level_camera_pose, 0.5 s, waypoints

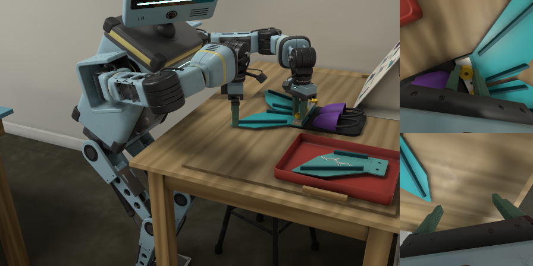R 96 582 1304, -1 100 0, -4 0 -100, 110. L 336 646 1438, 0 100 -1, -50 1 87, 27. Base. Camera 703, -1 44 90, 100 3 0
R524646576499600500496500400110 L584662610500600499450501587027 B500500500

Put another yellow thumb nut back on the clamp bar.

R524646576499600500496500400109 L584663609501600500558500582000
